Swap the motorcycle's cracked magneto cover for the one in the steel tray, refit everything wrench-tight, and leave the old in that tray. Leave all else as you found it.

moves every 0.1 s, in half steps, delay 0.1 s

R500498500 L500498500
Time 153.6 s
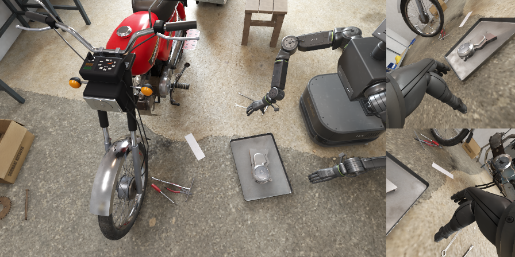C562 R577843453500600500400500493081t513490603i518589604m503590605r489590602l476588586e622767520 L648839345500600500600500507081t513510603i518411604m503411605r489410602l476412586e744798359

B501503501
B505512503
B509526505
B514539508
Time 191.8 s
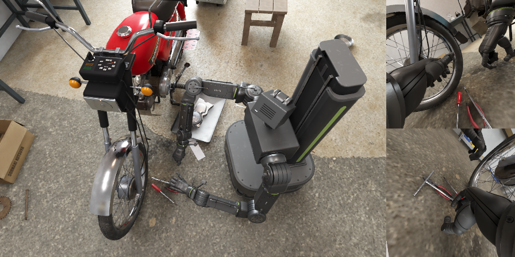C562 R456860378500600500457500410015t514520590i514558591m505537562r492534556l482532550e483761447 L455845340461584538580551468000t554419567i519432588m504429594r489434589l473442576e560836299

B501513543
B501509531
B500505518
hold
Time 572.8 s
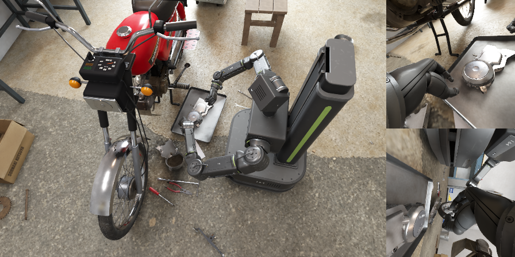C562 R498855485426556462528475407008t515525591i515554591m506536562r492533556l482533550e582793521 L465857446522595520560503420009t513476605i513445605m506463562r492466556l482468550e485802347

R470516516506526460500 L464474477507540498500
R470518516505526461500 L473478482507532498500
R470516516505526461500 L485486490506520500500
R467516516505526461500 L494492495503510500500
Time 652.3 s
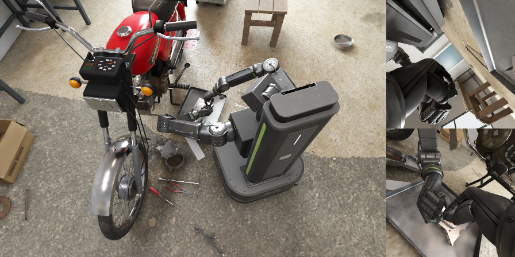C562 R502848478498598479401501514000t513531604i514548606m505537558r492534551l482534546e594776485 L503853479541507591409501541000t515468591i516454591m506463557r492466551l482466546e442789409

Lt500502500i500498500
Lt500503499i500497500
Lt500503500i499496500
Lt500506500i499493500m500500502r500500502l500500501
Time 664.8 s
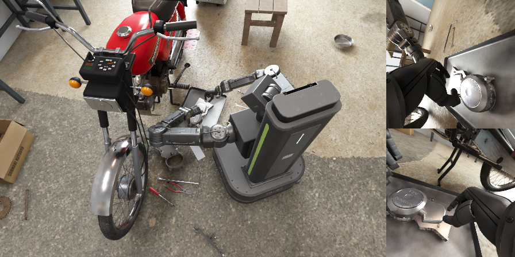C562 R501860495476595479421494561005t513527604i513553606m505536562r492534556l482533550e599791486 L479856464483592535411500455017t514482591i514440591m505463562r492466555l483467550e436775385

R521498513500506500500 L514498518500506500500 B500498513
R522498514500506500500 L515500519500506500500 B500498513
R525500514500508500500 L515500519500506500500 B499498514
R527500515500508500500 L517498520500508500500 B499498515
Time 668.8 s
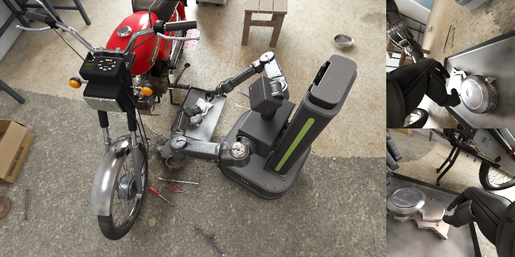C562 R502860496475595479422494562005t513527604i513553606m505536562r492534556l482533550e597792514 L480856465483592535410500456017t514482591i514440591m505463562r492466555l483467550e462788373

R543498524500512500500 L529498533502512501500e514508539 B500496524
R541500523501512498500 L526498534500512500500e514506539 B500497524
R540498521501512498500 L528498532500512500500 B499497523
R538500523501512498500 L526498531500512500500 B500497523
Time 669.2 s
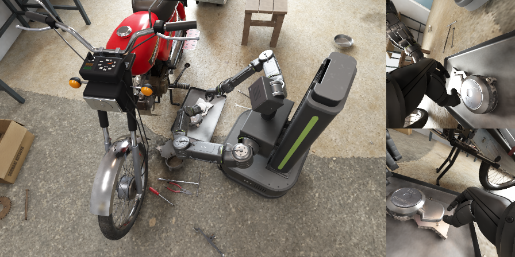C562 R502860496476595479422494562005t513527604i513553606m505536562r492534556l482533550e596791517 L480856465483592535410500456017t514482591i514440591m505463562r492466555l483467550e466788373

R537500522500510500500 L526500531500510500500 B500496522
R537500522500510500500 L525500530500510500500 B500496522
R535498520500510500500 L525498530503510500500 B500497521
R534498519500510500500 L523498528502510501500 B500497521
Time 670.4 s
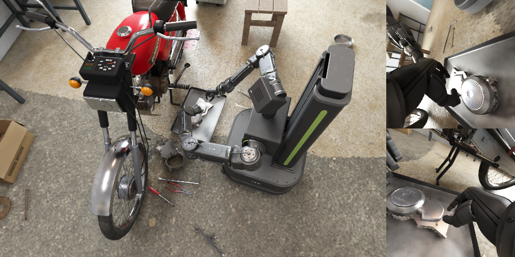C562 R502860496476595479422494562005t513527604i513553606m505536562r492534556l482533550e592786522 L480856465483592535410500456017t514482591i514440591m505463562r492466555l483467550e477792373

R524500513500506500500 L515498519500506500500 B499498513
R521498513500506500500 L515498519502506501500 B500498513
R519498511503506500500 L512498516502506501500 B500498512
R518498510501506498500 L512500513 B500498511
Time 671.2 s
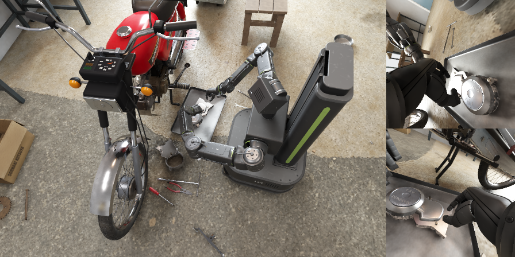C562 R503860496476595479422494563005t513527604i513553606m505536562r492534556l482533550e589783524 L480856465483592535410500457017t514482591i514440591m505463562r492466555l483467550e482793374

R510498506 L506498508500504500500 B500499506
R509498505500502500500 L506498508 B500499505
R507498504 L506498505 B500499504
R506498502500502500500 L505498504
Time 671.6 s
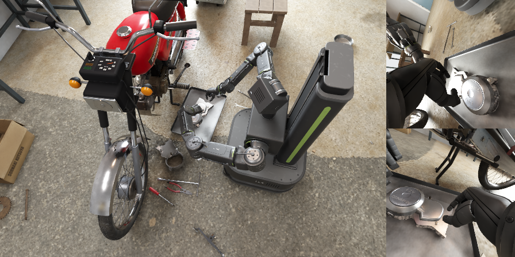C562 R503860497476595479422494562005t513527604i513553606m505536562r492534556l482533550e588782524 L480856466483592535410500457017t514482591i514440591m505463562r492466555l483467550e483793375

L503500503 B500500502
hold
hold
hold
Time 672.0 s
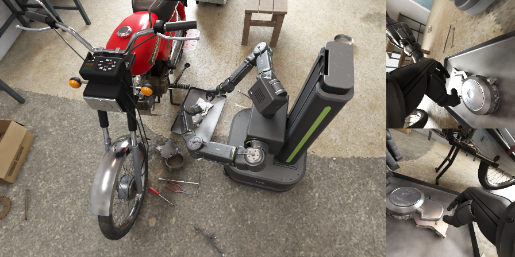C562 R503860497476595479422494562005t513527604i513553606m505536562r492534556l482533550e588782525 L480856466483592535410500457017t514482591i514440591m505463562r492466555l483467550e484793375

Li500499501
Lt500503504i499495506
Lt500511511i498486512
Lt501522513i499477511
Lt499524508i500481506
Lt499518502i501486501
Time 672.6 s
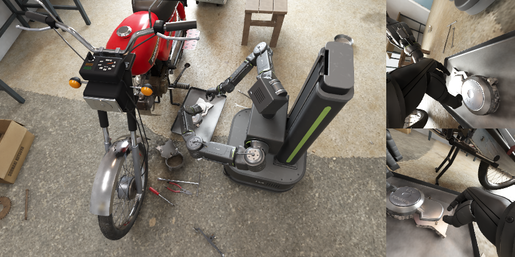C562 R503860497476595479422494563005t513527604i513553606m505536562r492534556l482533550e588782525 L480856466483592535410500457036t514492601i512425603m505463562r492466555l483467550e484793375

hold
Lt499504499
hold
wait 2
Rt500496501i500505500m500501502
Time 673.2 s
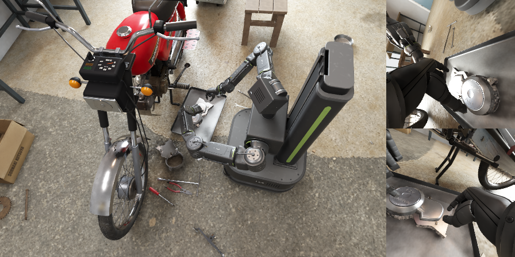C562 R503860497476595479422494563005t513527604i513553606m505536562r492534556l482533550e588782525 L480856466483592535410500457061t513511603i513411604m505463562r492466555l483467550e484793375

Rt499481502i499522500m499505513r499500507l501499502
Rt497460497i500538495m498529533r498511528l501500516
Rt500452487i502545488m497555531r495544540l497523536
Rt499460483i503534486m499566514r498567528l491558529
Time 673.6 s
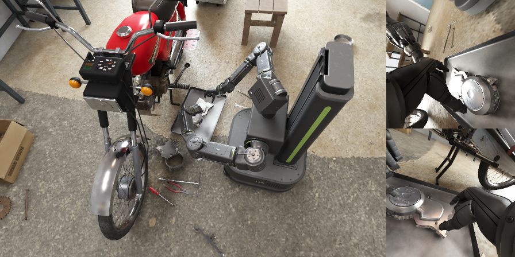C562 R503860497476595479422494563052t511500606i512581604m504549587r491537574l483531560e588782525 L480856466483592535410500457061t513511603i513411604m505463562r492466555l483467550e484793375

Ri503522488m500546499r499565505l490569505
Rt501490492i504510493m501525493l494552484
Rt502497497r501517492l500522484
Rr501506496l501507492
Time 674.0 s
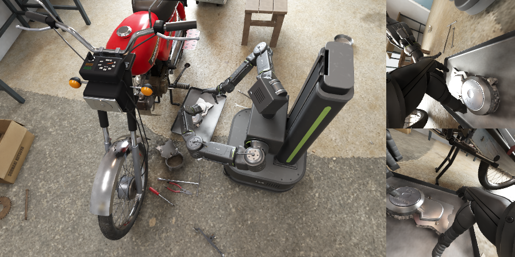C562 R503860497476595479422494562081t511470590i516609591m503606593r489605592l473598578e588782525 L480856466483592535410500457061t513511603i513411604m505463562r492466555l483467550e484793375

hold
Rr500501499
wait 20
R490508499497494500500t500504504i500496504m500495504r500496504l502496505 L501510493t500490502i500510502
R477518499493486499500t500509508i500490508m500490508r500490508 L502524489500502500500t500485502i500515502
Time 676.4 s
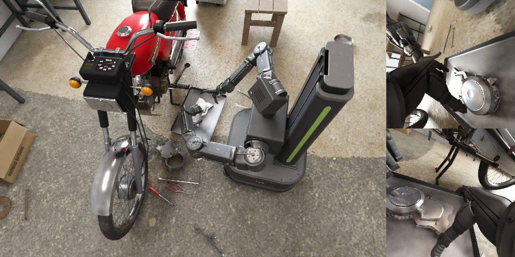C562 R503860497476595479422494562081t513469589i518610590m503610591r489611588l474604571e588782525 L480856466483592535410500457061t513510603i513411604m505463562r492466555l483467550e484793375

R463532497487476497500t500509508i500496503m500497502r500494505 L502538480500504500500t500484501i500516501
R453540496486470495500t500503502m500499500r500495504l501497503 L501546477t500489500i500512500
R449544495483468495500t500499499i500496503m500496503r500497502l501496504 L502552473500504500500t500490500i500511500
R446544495483468495500t500499498i500496503m500495503r500495503 L504558471501504498500t500488500i500511500
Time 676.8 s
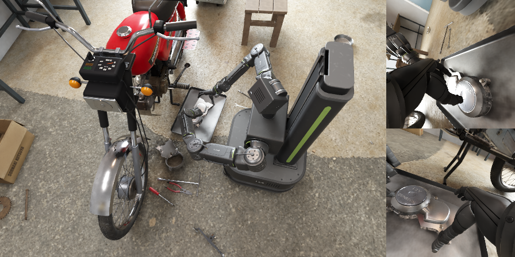C562 R498865496480594471415499553081t513477597i518604594m503605595r489604594l476600576e584785525 L481861463483592535409500458036t513494605i513428605m505463562r492466555l483467550e484797373

R444544494480466496500t500502501i500495504m500495504 L504558471501506498500t500494500i500503500
R446544492481466497500t500503502i500497502r500498501 L502554473t500501500i500501500
R452538488483472498500 L503544479502504501500t500498500i500503500e508522494
R462526498490480499500t500502502 L502534483t500496500
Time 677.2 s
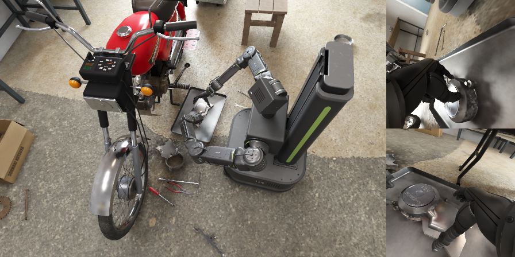C562 R488874493492589455406508532081t513478597i518599599m503599600r490599597l477597579e572788524 L481872458485592536408501461025t513487605i513436606m505463562r492466555l483467550e486803371

R476512506t500501501i500498501m500499501 L502520489
R488502511500496500500t500504502i500496502m500497501 Lt500496499i500504499
Rt500501500i499500500m500499500 Lt500499500i499500500
Ri500501499m500500499
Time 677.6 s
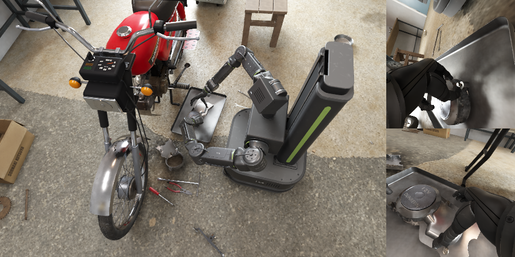C562 R484876494495588452404509526081t513480598i518597600m504598601r490599597l477596579e559783522 L481876456485592537408500461018t513482605i513440605m505463562r492466555l483467550e487805370

Li500499500
Rm500501500
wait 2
R501502498t500502501r500499501l500499501 L500504503t500496499i500502500
R501508498t500508503i500497501m500498500 L500512503500502500500t501490498i501508499m500500499r500500499l500500499
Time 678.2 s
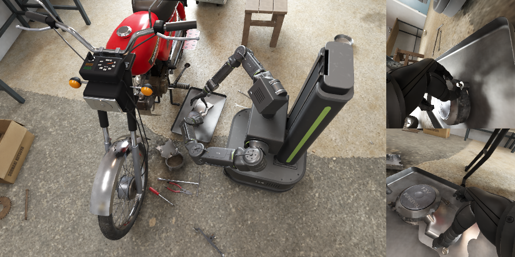C562 R484876494495588452404509526081t513481598i518598599m504599600r490599597l477596579e559783522 L481876456485592537408500461018t513482605i513440605m505463562r492466555l483467550e487805370

R500514497t500501501i500501500m500499500 L502520504t500496500i500502500m500501500r500501500l499500500
R500516497t500507503i500497501m500497501 L500524506t500502500i500499500m500500501
R500518497t500514504i500494503m500495502 L500526506i499496501m500500501l500500501
R500516500t500519505i500490504m500494502 L500526506
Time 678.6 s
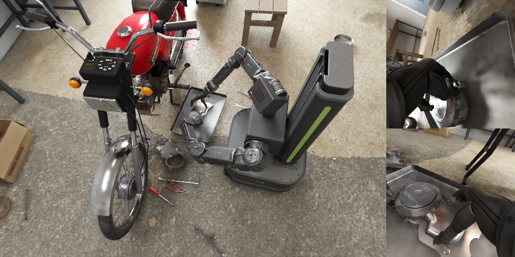C562 R484878494495588452404509526081t513484600i518597599m504597600r490598598l477595580e558784521 L482879457485592537407500462011t513477604i513443605m505464562r492466555l482467550e488807372

R500516500500498500500t500492497i500502500m500502500 L500524503l501500500
R500512500i500506498 L500522503
R500510500t499483494 L502518501
R500508500t500494497 L499514502
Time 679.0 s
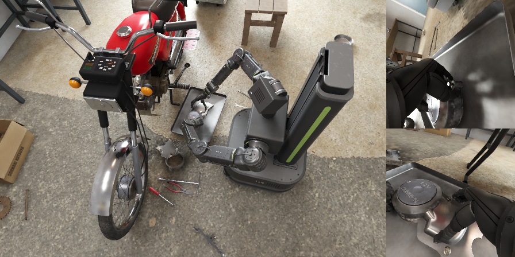C562 R484881494496588452404509525081t513487601i518595601m504596602r490598598l477595580e556786520 L482883458486592537407501462016t513481604i513440606m505464563r492467555l482467550e491810375

R500504500 L500508500
Rt500501500
hold
hold
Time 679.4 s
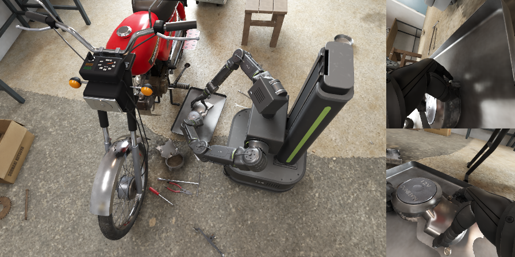C562 R484883493496588452404509525081t513481599i518597600m504597601r490598598l477595580e556786520 L482885458485592537407500462016t513481604i513440606m505464562r492467555l482467550e493811376

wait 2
R500500500
R500502500
R500504500
R501504498
R501504498
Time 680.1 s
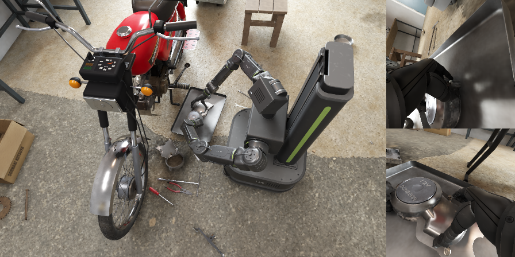C562 R484883494496588452404509525081t513481599i518597600m504597601r490598598l477595580e556787520 L482885458485592537407500462016t513481604i513440606m505464562r492467555l482467550e493811376

R503504500 Lm500500501
R502504501
hold
R500498500
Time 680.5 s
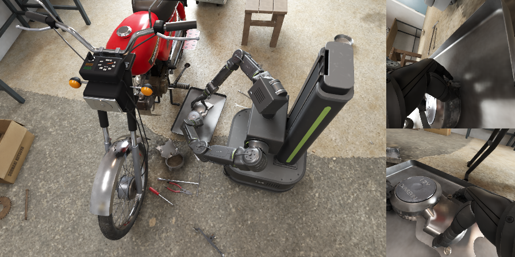C562 R484884494496588452404509525081t514481599i518597600m504597601r490598598l477595580e555787520 L482885458485592537407500462016t513481604i513440606m505464562r492467555l482467550e493811376

hold
Rt498501501 L500498500
hold
Rt498501501
Lm500500501
Ri500498501m500499500r500499500 Li500502500
Rt499507503i500493504m500493503r500493504l500495504 Lt500496501i500507500
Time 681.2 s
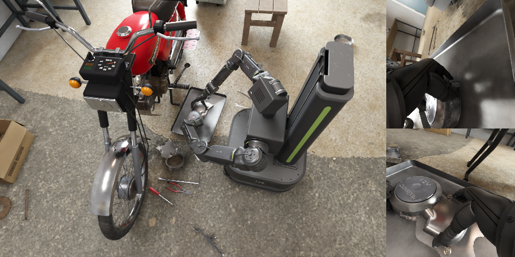C562 R484884494496588452404509525081t513481599i518597600m504597601r490598598l477595580e555787520 L481885458485592537407500462016t513481604i513440606m505464563r492467555l482467550e492811376

Rt499512505i500488505m500488504r500488504l500491507 L500498500m500499500
Rt499513505i500487504m500489503r500488504l500490507 Lt500496500i500507499
Rt499514504i500499500m500490502r499489502l500494504 Lt500495500i501507500m500500499
Rt499510503i500497501m500501500r499496501 Lt500494500
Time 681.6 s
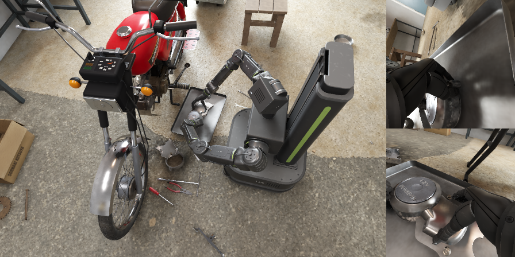C562 R484883494496588452404509525081t514486602i517589604m503588605r490588601l477586587e555787520 L482885458485592537407500462009t513477605i513447606m505463562r492467555l482467550e493811376

Rt498521505i500491503m500499501 L500498500t500500499i501507500
Rt499533505i500484505m500494501 Lt500492498i501509497
Rt499535504i500483504 Lt501481493i503519491m500500498r500499498l500500498
Rt498533503i500482504m500492501r500499500l500499500 Lt503471488i505528485m500500497r500500497
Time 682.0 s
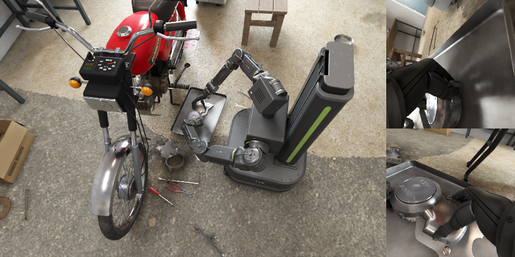C562 R484883494496588452404510525081t516491604i517590604m503588605r490586602l477585587e555786520 L482885458485592537407500462008t513477605i513449607m505463562r492467555l482467550e492811376

Rt497533502i500479504m500490501r500497500l500498501 Lt503470487i505528485
R500506497r500496500l500498501 Li506528485m500500497r500500498l501500498
Rr500495501 Lt502474490i504525488r500500498
Lt501483494i502517493m500500497r500500498l501500498
Lt502480493i503519492r500500498l500500498
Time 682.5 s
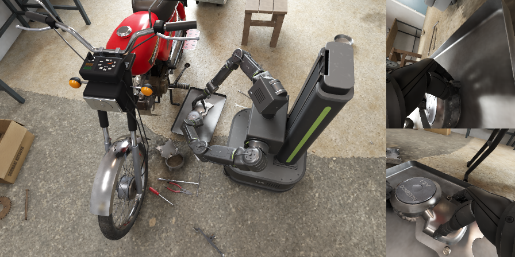C562 R484883494496588452404510525081t516492604i517589604m503587605r489585602l477583588e555786520 L482885458485592536407500462005t513475604i513450606m505463557r492467551l483467547e492811376

Lt504472488i506527486m500500497r500500498l500500498
Lt506460476i509538473
Lt506458474i509540470m500500498r500499498l500499498
Lt505463480i508535477m500499498
Lt506460476i509539472
Lt506457472i510542467r499499499l500499499
Rt496533502m501491501 Lt508454467i512544462
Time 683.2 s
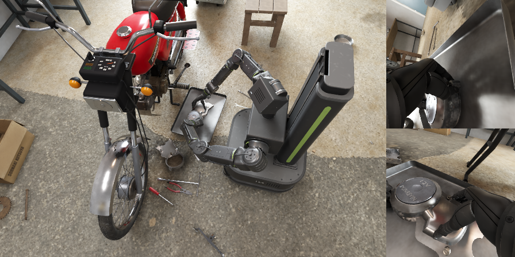C562 R484883494496588452404510525081t516492604i517589604m503587605r489584602l477583588e555786520 L481885458486592537407500462005t513474604i513450606m505463553r492466548l482466544e492811376

hold
Li512545461r500499499
R501504498 L503494503t507457469
R500498497 L503490503
R498492499 L502482504
R498486499 L500476503
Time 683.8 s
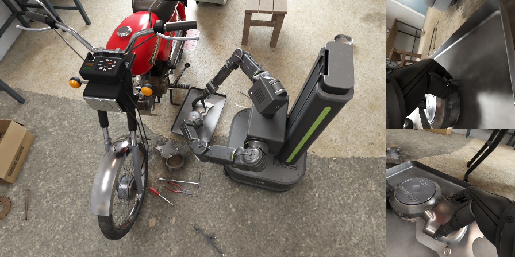C562 R484883494496588452404510525081t515492604i517589604m503587605r489584602l477583588e555786520 L481885457486592536407500462003t513471603i513447605m505462553r492464547l482465543e492811376

R498480499 L500472503t507459471i512548460r500499500
R500476497 L500472503
R500474497t502532502m501490500 L500474503t507462473i513550459
R500478497 L499478502
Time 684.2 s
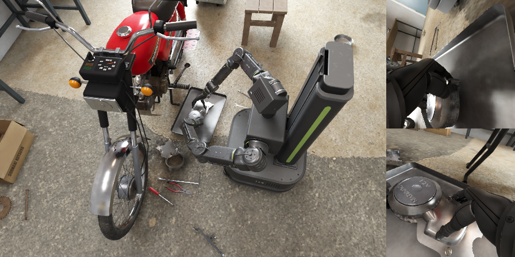C562 R484881494496588452404510525081t511493604i517589604m503588605r489585602l477583588e556784521 L482882458486592536407500462002t513468603i513445605m505462553r492464547l482465543e490809374

R500484497t505531502r501495501 L499484502t506464474i513551458
Rt504532502i500480504m501488501r501495501
Rt501528499m500490501l500498501
hold
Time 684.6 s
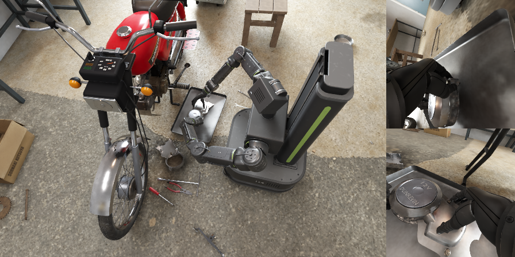C562 R484878494496588452404509525069t513501606i517581606m503586605r489584602l477583589e557782521 L482879458486592536407500462001t513467602i513444605m505462553r492464547l482465543e489808373

hold
hold
hold
R498506499 L500504503
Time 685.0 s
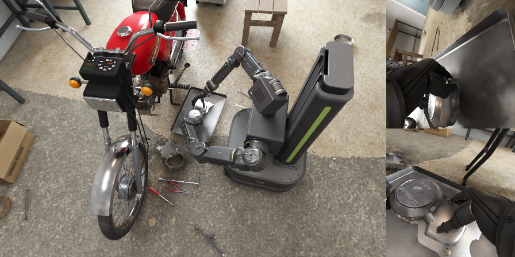C562 R485877494496588452404509525069t513502606i516580607m502586606r489584602l477581589e557782521 L482879458486592536407500462002t513467602i513444605m505462553r492464547l482465543e489808373

R498510499 L500510503
R500516497 L502518501
R500516497 L502518501
R501516498 L502516501
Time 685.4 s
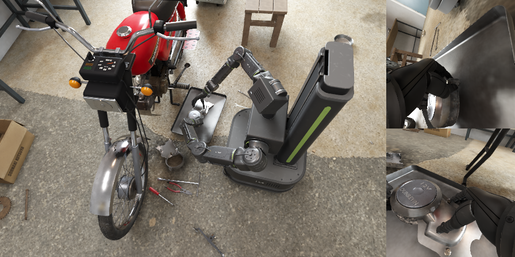C562 R484879494496588452404509525069t514502606i517580607m503586606r490584602l477581590e557783521 L482882458486592536407500462002t513467602i513444605m505462553r492464547l482465543e490809374

Rt500526499m501490500r500497500 L500512503
R501512498t499515500i500495500m501495499r500501500l500504498 L500508503
Rt498494498i501508497m500505498r500508497l500509495 L500506503
Rt498481493i501516493m500510496r500513496l500511493
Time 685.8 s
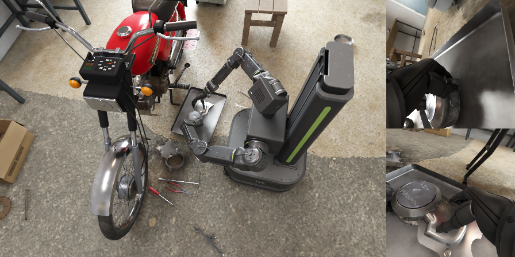C562 R484880494496587452404509525069t515502606i517581607m503587605r490585602l477583589e556784521 L482884457486592536407501463002t514468602i513444605m505462553r492464547l482465543e492811375

R500502500t498478492i501517493m500511496r500512496
R500490500t497479491l500506495
R499472502t499491496i500504498m500503499l500504497 Lt506464475i514551457
R500458500t500499500
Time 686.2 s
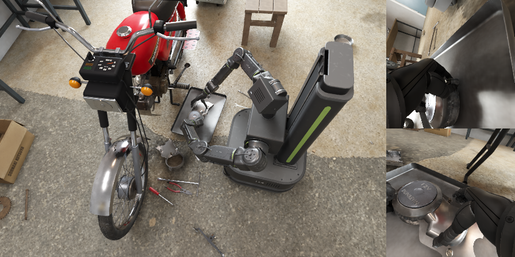C562 R484880494496588452404509525081t513480598i518597600m503598601r490598598l477593582e556785521 L482885458486592537407501462002t513467602i513444605m505462553r492464547l482465543e493811376

R501452498t501502501
R501452498t500502501
R501458498
R501472498
